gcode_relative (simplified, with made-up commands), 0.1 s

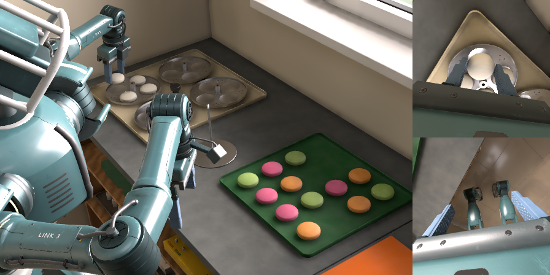R 353 -1 994, 0 0 -100, 0 -100 0, 110. L -70 797 825, -15 6 -99, 35 94 1, 52. Base. Camera 668 -983 1824, -21 81 -55, 98 19 -9

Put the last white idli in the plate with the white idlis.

T2 G91 G1 X0.0 Y0.0 Z0.0 A0.0 B0.0 C0.0 S50.0
